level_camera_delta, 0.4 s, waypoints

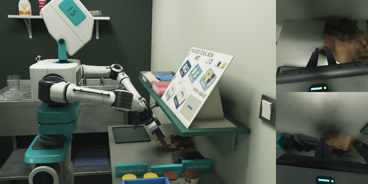R 159 627 1335, 54 84 8, -14 0 99, 2. L 152 654 1535, 50 85 18, 34 0 -94, 30. Base. Camera 673, 0 24 97, 100 -1 0

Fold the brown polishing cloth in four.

R500500500500500500498 L500504500500500500497 B500500500
